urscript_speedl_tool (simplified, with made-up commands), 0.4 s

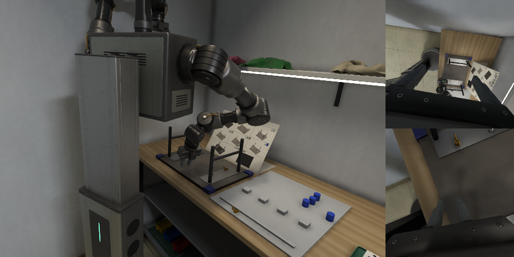R -5 511 1066, -16 91 37, 87 -4 49, 30. L -201 -71 1339, 0 100 0, 83 0 55, 110. Base. Camera 573, 2 29 96, 100 -6 0

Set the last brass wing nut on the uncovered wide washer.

right: speedl(in_tool([-0.253, -0.045, -0.101, 0.06, -0.12, -0.18]), a=5)
right: rq_move(186)
left: speedl(in_tool([0.000, 0.000, 0.000, 0.00, 0.00, 0.00]), a=5)
left: rq_move(0)
set_base([0.000, 0.000, 0.000])
